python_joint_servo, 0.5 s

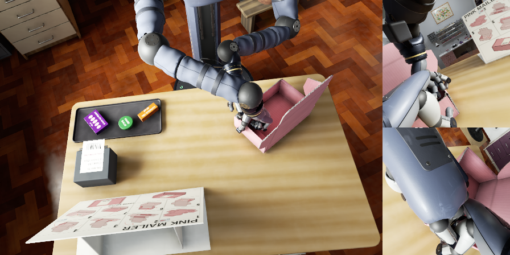R joints 82 14 -92 61 94 -73 -63, 616 -59 40, 21 -38 -90, -24 87 -42, 25, tips 16 19 106, 17 74 107, 6 43 72, -10 40 63, -21 39 57. L joints 37 4 -64 99 -23 -78 73, 565 -86 65, 49 -16 -86, -87 -8 -48, 26, tips 16 -16 107, 17 -70 108, 6 -43 75, -10 -40 66, -22 -39 59. Torso joints 705. Camera 1003 -280 943, -45 4 -89, 28 95 -10
right.servo_j([1.438, 0.241, -1.611, 1.059, 1.637, -1.270, -1.097])
right.gripper.move(0.025)
right.move_thumb(0.016, 0.019, 0.106)
right.move_index(0.017, 0.074, 0.107)
right.move_middle(0.006, 0.043, 0.072)
right.move_ring(-0.010, 0.040, 0.063)
right.move_little(-0.021, 0.039, 0.057)
left.servo_j([0.648, 0.069, -1.110, 1.734, -0.395, -1.368, 1.273])
left.gripper.move(0.026)
left.move_thumb(0.016, -0.016, 0.107)
left.move_index(0.017, -0.070, 0.108)
left.move_middle(0.006, -0.043, 0.075)
left.move_ring(-0.010, -0.040, 0.066)
left.move_little(-0.022, -0.039, 0.059)
torso.move(0.705)

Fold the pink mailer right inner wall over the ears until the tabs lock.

right.servo_j([1.450, 0.191, -1.672, 1.041, 1.556, -1.292, -1.041])
right.gripper.move(0.000)
right.move_thumb(0.018, 0.032, 0.104)
right.move_index(0.018, 0.062, 0.106)
right.move_middle(0.006, 0.043, 0.066)
right.move_ring(-0.010, 0.041, 0.058)
right.move_little(-0.020, 0.041, 0.054)
left.servo_j([0.648, 0.061, -1.099, 1.735, -0.376, -1.381, 1.267])
left.gripper.move(0.028)
left.move_index(0.016, -0.076, 0.107)
left.move_little(-0.021, -0.039, 0.059)
